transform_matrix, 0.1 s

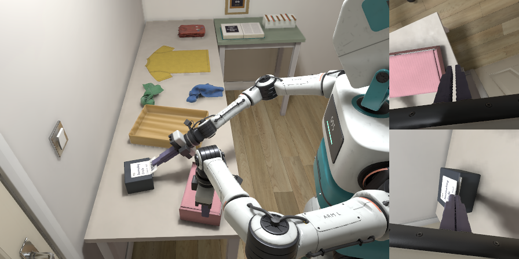R 730 -77 96, 77 34 -54, -49 -22 -84, 0. L 480 150 158, 4 0 -100, 0 100 0, 7. Base. Camera 380 675 988, 17 -73 -66, -98 -20 -3
right matrix: 0.406 -0.493 0.770 0.730 -0.914 -0.218 0.342 -0.077 -0.001 -0.842 -0.539 0.096; gripper: 0.000
left matrix: -0.999 0.005 0.036 0.480 0.005 1.000 -0.001 0.150 -0.036 -0.001 -0.999 0.158; gripper: 0.007
base: 0.000 0.000 0.000

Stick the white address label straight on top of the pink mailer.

right matrix: 0.405 -0.492 0.771 0.730 -0.914 -0.217 0.342 -0.077 -0.001 -0.843 -0.538 0.096
left gripper: 0.009
